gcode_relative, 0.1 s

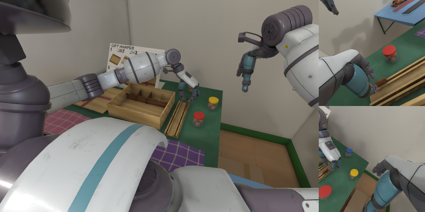R 689 -440 1081, -1 0 -100, 100 0 -1, 119, tips 21 -14 152, 30 130 154, 6 130 155. L 788 -213 874, -1 0 -100, 7 100 0, 17, tips 22 -39 153, 30 -76 154, 5 -77 154. Base. Camera 28 -269 1376, 77 23 -60, 29 -96 1

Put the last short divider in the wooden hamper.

T2 G91 G1 X0.0 Y0.0 Z-4.2 A0.0 B0.0 C0.0 S17.1
